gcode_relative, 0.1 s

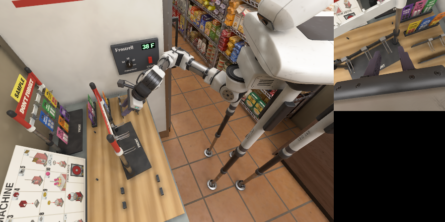R 766 137 1125, 65 6 -76, 23 -97 11, 40. Base. Camera 529 583 1683, 5 -62 -78, -100 -6 -1

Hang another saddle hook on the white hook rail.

G91 G1 X6.2 Y-19.4 Z-11.9 A0.2 B0.0 C0.0 S40.0
